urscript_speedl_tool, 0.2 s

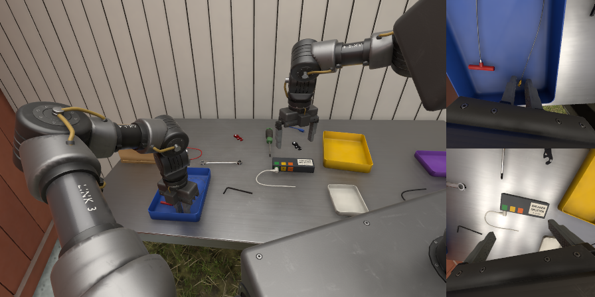R 215 442 688, 0 100 0, 96 0 27, 110. L -162 568 510, 0 100 0, 90 1 -43, 19. Camera 584, -4 55 83, 100 7 0

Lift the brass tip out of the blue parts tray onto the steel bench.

speedl(in_tool([0.000, 0.000, 0.000, 0.00, 0.00, 0.00]), a=5) # right
rq_move(0) # right
speedl(in_tool([-0.003, 0.001, -0.014, 0.00, 0.00, 0.00]), a=5) # left
rq_move(255) # left
